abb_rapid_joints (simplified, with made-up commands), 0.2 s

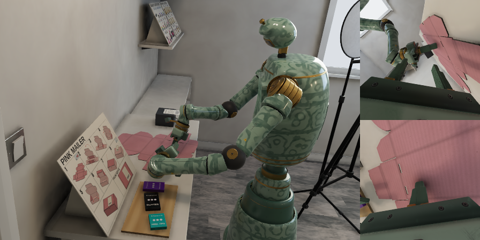R joints 43 -7 -48 72 50 -95 86, 515 81 818, 27 26 -93, -10 -95 -30, 0. L joints 38 34 -29 56 160 -107 155, 500 211 896, -2 -99 -12, 74 7 -67, 64. Torso joints 337. Base. Camera 269 1468 1551, 14 -92 -37, -98 -18 7
T_ROB_R: MoveAbsJ [43.4,-6.8,-48.2,72.2,49.8,-95.5,86.0], v10, fine, tool0;
T_ROB_R: g_MoveTo 0.0;
T_ROB_L: MoveAbsJ [38.5,33.7,-28.8,55.9,160.5,-107.3,154.5], v10, fine, tool0;
T_ROB_L: g_MoveTo 63.7;
Set_torso [336.8];
Set_base [0.0,0.0,0.0];

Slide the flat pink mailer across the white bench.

T_ROB_R: MoveAbsJ [37.7,-3.7,-50.5,83.4,50.0,-101.4,92.5], v300, fine, tool0;
T_ROB_R: g_MoveTo 0.2;
T_ROB_L: MoveAbsJ [42.9,31.0,-30.8,48.3,160.8,-111.0,155.4], v200, fine, tool0;
Set_torso [335.8];
